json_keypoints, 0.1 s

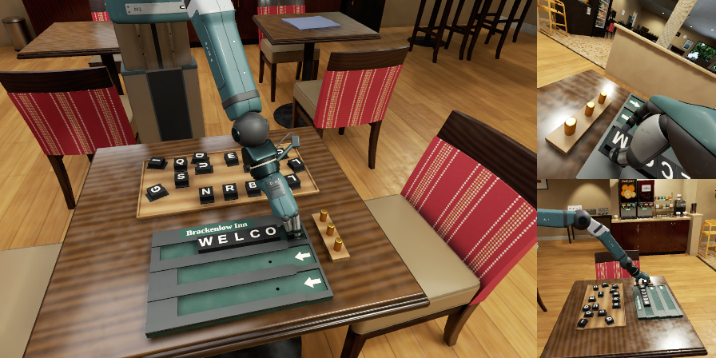R 727 217 793, 1 28 -96, 100 -9 -2, 22, tips 15 20 125, 15 68 126, 7 44 64. Camera 1182 -1 1328, -74 25 -62, 32 95 1
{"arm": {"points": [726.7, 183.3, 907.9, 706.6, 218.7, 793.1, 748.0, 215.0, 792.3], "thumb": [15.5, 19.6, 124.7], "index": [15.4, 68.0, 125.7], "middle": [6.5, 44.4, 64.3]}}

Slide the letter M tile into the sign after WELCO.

{"arm": {"points": [725.7, 180.5, 906.4, 713.0, 214.6, 791.3, 739.3, 212.3, 790.7], "thumb": [15.2, 28.3, 123.5], "index": [16.1, 61.7, 124.5], "middle": [6.5, 44.4, 64.2]}}
